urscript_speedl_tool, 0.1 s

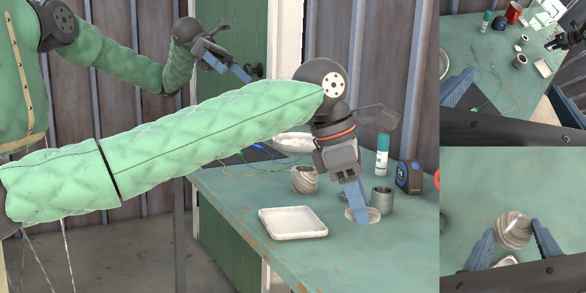R 226 305 689, 35 93 -10, -27 0 -96, 54. L 38 154 1182, 60 47 -65, -56 -32 -76, 110. Camera 372, 0 28 96, 100 0 0

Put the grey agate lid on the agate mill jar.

speedl(in_tool([-0.064, -0.193, -0.090, 0.00, 0.00, 0.00]), a=5) # right
rq_move(145) # right
speedl(in_tool([0.000, 0.000, 0.000, 0.00, 0.00, 0.00]), a=5) # left
rq_move(0) # left
